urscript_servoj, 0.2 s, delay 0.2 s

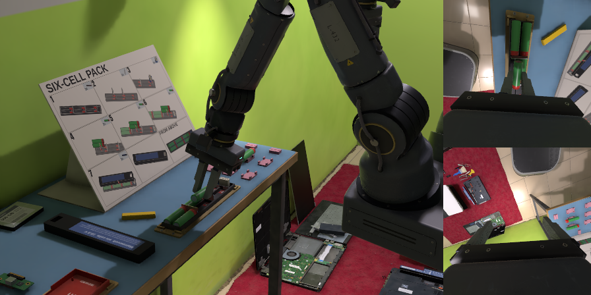R joints -7 9 5 105 -21 72 20, 393 -210 245, 0 0 -100, 0 100 0, 110. L joints 7 22 -18 124 -53 16 -51, 394 357 51, 25 14 -96, 93 24 28, 17. Torso joints 498. Base. Camera -487 1208 637, 65 -67 -37, -72 -70 0
servoj([-0.1248, 0.1545, 0.0840, 1.8256, -0.3731, 1.2594, 0.3413]) # right
rq_move(0) # right
servoj([0.1140, 0.3817, -0.3144, 2.1697, -0.9192, 0.2780, -0.8829]) # left
rq_move(216) # left
set_torso([0.498])
set_base([0.000, 0.000, 0.0000])

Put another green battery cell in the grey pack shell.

servoj([0.1004, 0.4033, -0.3387, 2.1714, -0.9409, 0.2540, -0.8549]) # left
rq_move(255) # left
set_base([0.000, 0.000, 0.0004])
